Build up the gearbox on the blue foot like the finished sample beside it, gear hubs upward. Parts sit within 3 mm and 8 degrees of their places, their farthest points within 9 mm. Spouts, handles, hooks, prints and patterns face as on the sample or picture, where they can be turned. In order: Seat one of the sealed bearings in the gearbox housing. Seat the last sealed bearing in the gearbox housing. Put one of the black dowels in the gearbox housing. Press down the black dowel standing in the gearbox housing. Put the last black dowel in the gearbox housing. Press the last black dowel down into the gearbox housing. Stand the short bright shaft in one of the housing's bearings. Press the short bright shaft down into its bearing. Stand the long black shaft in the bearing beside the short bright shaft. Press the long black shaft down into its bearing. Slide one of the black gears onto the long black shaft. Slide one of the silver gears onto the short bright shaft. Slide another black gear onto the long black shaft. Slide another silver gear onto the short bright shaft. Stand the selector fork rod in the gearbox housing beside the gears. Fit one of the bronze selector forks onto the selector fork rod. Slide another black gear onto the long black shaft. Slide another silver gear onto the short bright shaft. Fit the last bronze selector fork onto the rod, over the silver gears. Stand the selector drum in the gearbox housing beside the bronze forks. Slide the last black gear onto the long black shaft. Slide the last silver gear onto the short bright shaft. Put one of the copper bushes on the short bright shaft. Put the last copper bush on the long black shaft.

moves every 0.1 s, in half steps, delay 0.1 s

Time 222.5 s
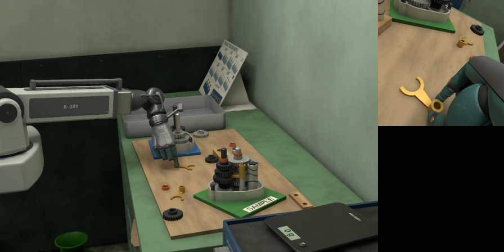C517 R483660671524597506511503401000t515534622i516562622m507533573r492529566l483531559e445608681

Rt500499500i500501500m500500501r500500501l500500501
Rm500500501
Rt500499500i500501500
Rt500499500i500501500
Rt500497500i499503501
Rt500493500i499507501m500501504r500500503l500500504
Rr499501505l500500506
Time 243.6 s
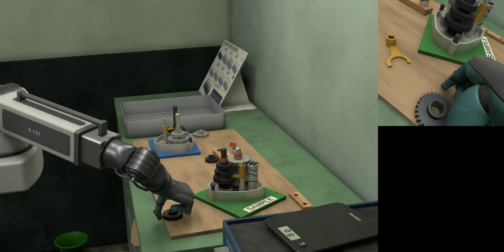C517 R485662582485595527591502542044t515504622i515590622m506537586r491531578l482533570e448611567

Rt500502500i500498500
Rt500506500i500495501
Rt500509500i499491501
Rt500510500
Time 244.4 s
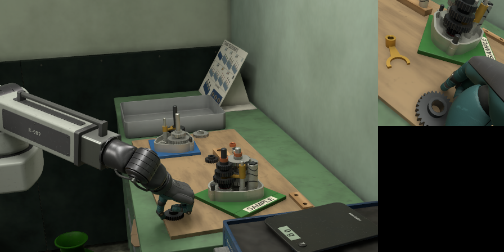C517 R485662582485595527591502542037t515511622i515588622m506537586r491531578l482533570e448611567

Ri500489501
Ri500487501
hold
Ri499488500
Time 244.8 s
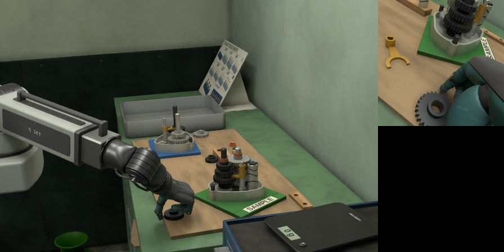C517 R485662582486595527591502542040t515505622i516584623m506537586r491531578l482533570e448611567

hold
hold
Ri500488500
Ri500487500
hold
hold
Ri500487500
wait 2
Rt500502500i500499500
Rt500510499i500492500m500499499r500500498l501499499
Rt501517499i501483500m500498496r500499496l501499497
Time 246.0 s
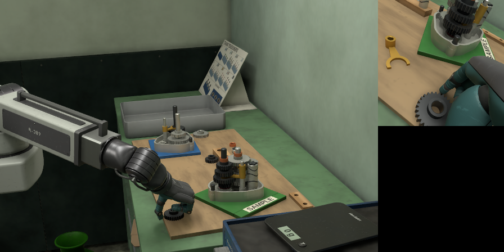C517 R485662582486595527591502542039t515505622i515583623m506537587r491531578l482533570e448611567

R500506500t501521497i502476498l502499496
Rt501516498m500498496r500499496l502499496
Rm500498496r500499496l502500496
Rm500498496r500499496l501499496
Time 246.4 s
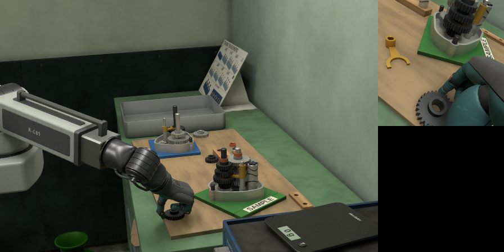C517 R485662582486595527591502542026t515515622i516577623m507535583r492530575l483531566e448611567

Rt501518496i501478497m500499496r500499496l501499496
Rt501519496m500499496r500499496l500499496
Rt501520495i501477496m500499496r500499496
Ri502477496m500499496r500499496l500500497
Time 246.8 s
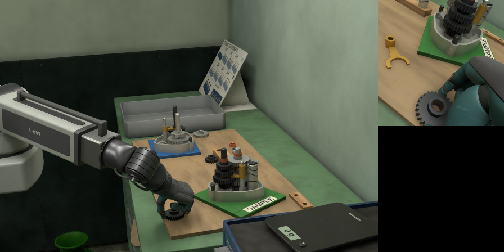C517 R485662582486595527591502542024t515515622i516577623m507533578r492529571l484530561e448611567

Rm500499496r500499496
R500504500
R500484500m500500497r500500497l500501499
R500458502
R500426506
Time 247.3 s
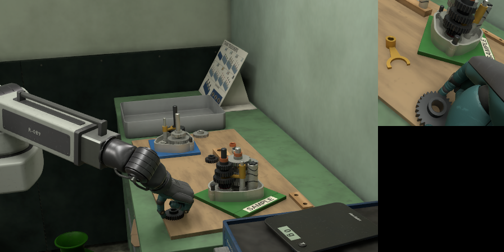C517 R485660582485595527591502542023t515515622i516575623m507532573r492528566l483530557e448610567

R503406510m500501498r500501497
R501400520500498500500
R502402532500496500500
R503406544500494502500
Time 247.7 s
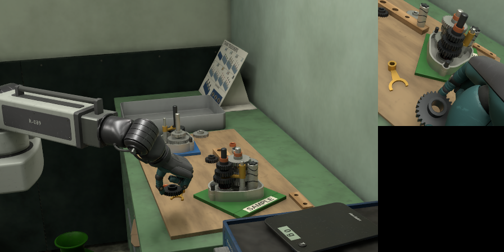C517 R485641585485595526591503542023t515516622i516575623m507533570r492529564l483531557e448594569

R504412556502492502500
R503426572502492500500
R502438582502490500500
R503452592502490500500
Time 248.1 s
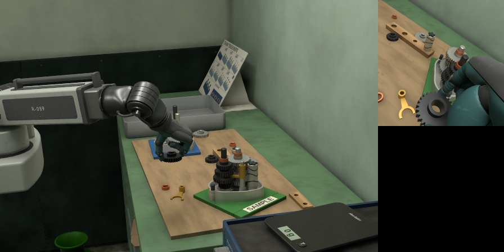C517 R485623597483595525588503547023t515516622i516575623m507533570r492529564l483531557e449579579

R503466596502490500500
R503480600500488502500
R504488604500488502500
R506496606502488500500
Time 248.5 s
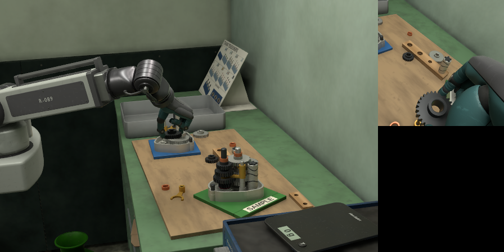C517 R485614618481595523584504554023t515516622i516575623m507533570r492529564l483531557e451572595

R506504604502486500500
R506508604502486500500
R504508604502488500500
R502508604502490500500
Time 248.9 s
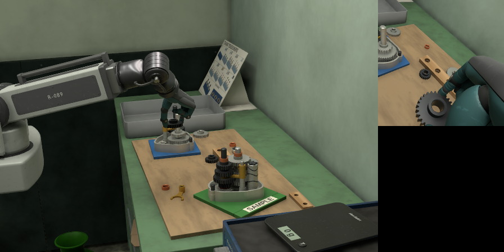C517 R486614641478595521578504562023t515516622i516575623m507533570r492529564l483531557e453572612

R502510604502490500500
R504508604502488500500
R506508604502488500500
R506508604502488500500t503520496
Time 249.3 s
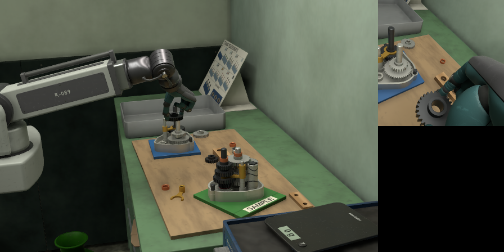C517 R485616664476595519572504569023t515516622i516575623m507533570r492529564l483531557e456574630

R504508604502488500500
R504508604502488498500
R504508604502488500500
R506508602502488500500
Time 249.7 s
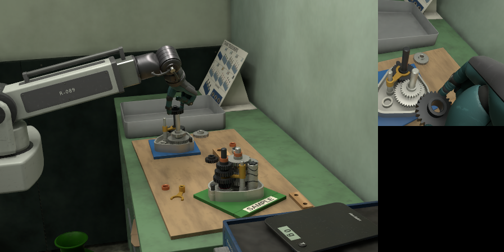C517 R486618687475595517566504575023t515515622i516575623m507533570r492529564l483531557e460575649

R505508594502490500500
R504506576502492500500
R504506556502494500500
R504504528
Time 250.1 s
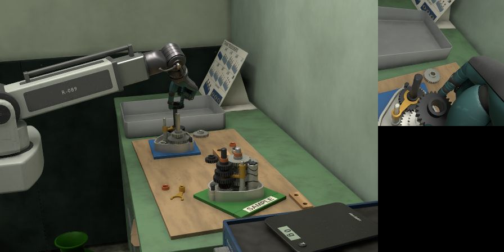C517 R486619707473595515559504580023t515515622i516575623m507533570r492529564l483531557e463576665

hold
hold
hold
hold
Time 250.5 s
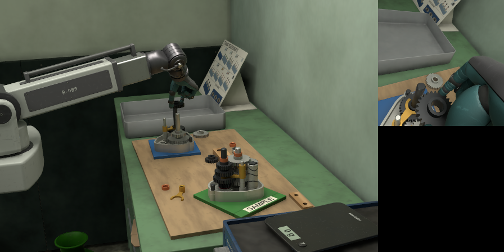C517 R486620711473595515558503581023t515515622i516575623m507533570r492529564l483531557e464576668

hold
hold
R504498496
hold
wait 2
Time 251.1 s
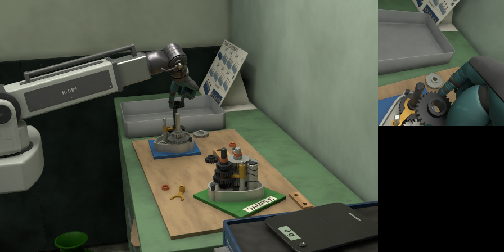C517 R486620711473595516558503581023t515515622i516575623m507533570r492529564l483531557e464576668

R497502520
R493502543
R492504553502500500500
R492504551
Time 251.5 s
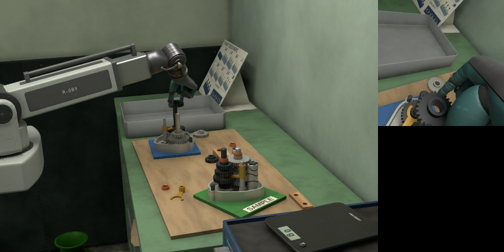C517 R485620717473595516558503581023t515515622i516575623m507533570r492529564l483531557e464577672

R495510534
R499520514
R502526504
R502530498
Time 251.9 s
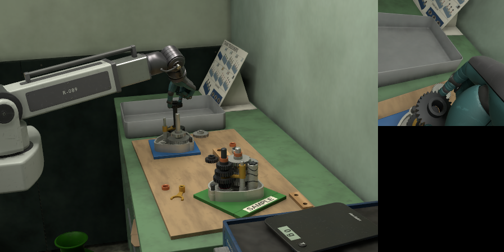C517 R484624724473595516558503581023t515515622i516575623m507533570r492529564l483531557e463579679

R502534498
R502538498
R502548498
R504554498
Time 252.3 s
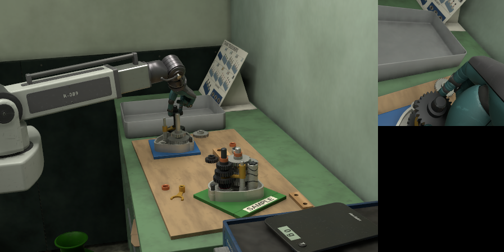C517 R484632724473595516558503581023t515515622i516575623m507533570r492529564l483531557e463586679

R502548498
R502536498
R502520498
hold
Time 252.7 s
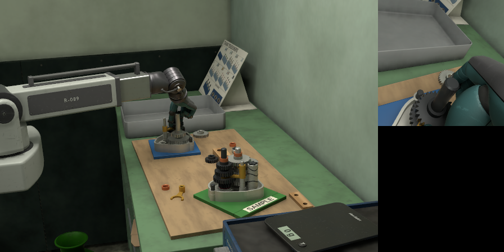C517 R484642724473595517558503581023t516515622i516575623m507533570r492529564l483531557e463594679

hold
R502502498t500516497i501484498
Rt500505499i500495499r500500499
Rt500499500i500501500r500500499
Rr499500500
Rt500499500r499500500
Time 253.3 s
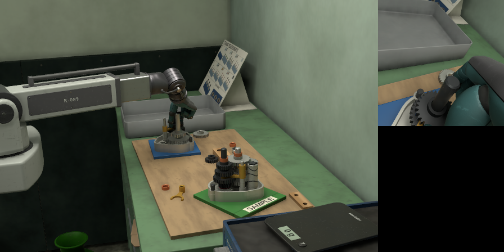C517 R484642724473595517558502581025t516515622i515576623m507533570r492529564l483531557e463595678

Rt500499500i501500500r500500499
Rt500497500i500502500r500500499
Ri500502500
R502496498
R502480498t500501500i500503500m500501507r500500504l500501504
R502458498t499503500m500502509r500499506l500500508
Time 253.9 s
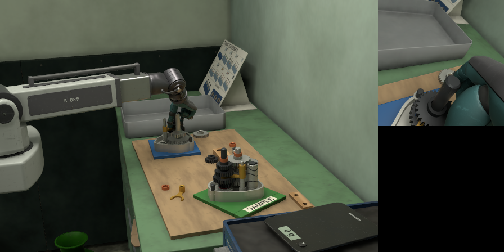C517 R484642724473595516558503581030t516511622i516579623m507533570r492529564l483531557e463595679

R502436498i499502500m500502509r499501509l500500510
R502420498m500502508l500500506
R502426498m500502507
R502442500m500501506r500501503l500501502
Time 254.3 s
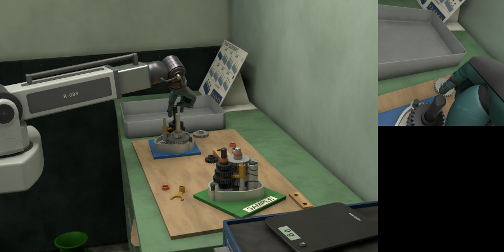C517 R484629724473595516558502581029t515513622i515581623m507535580r492529573l482531565e463584678

R502468500m499501504r500501503l500501502
Rl500501502
R502500498r500501502l500501504
hold
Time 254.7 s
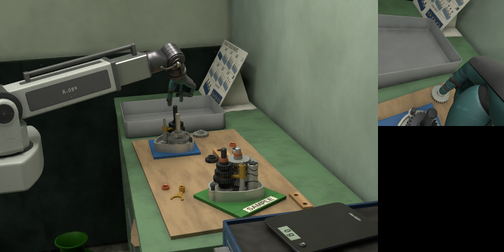C517 R484621724473595516558503581030t515514622i515581623m506536586r491531577l482532568e463578679

R502496498t500497500i500503500m500500501
R504478500t500493500i500506499l500500501
R508464505502496502500t500490500i500509499
R528474528502486502500t499489500i500511498
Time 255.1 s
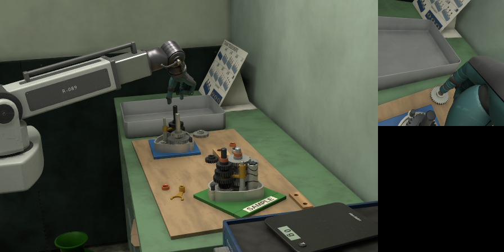C517 R484618724473595517558502581036t515510622i515585623m506536587r491531578l482533570e463576679

R548498549502476504500
R554528558500472504500t500495500
R557550560500474504500
R554562558502474504500
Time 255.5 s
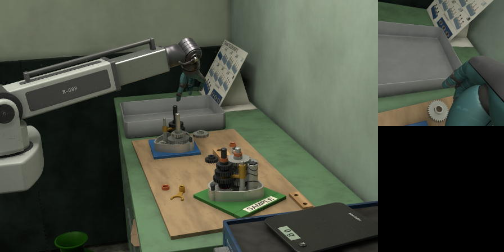C517 R493620735468594512543503590050t515500622i515594621m506536587r491531578l482532570e477575688

R550566552502474504500
R544574547502478502500
R537580539502482502500
R528584528502486502500
